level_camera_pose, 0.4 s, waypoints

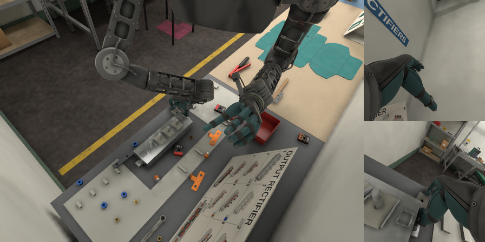R 2 810 632, -8 99 -9, -73 0 68, 24, tips 16 19 107, 17 73 108, 6 44 65, -10 41 57. L 92 411 270, -82 15 -55, -27 75 61, 96, tips 15 12 123, 21 -106 124, 4 -106 125, -13 -107 122. Base. Camera 805, 2 81 58, 100 -3 0
R501703408492599491427500568024t500500500i500500500m500500500r500500500 L523603318418515445473575561096t500500500i500500500m500500500r500500500 B500500500

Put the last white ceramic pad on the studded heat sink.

R500693408492599491429500571010t500505499i501495499m500501498r499501499
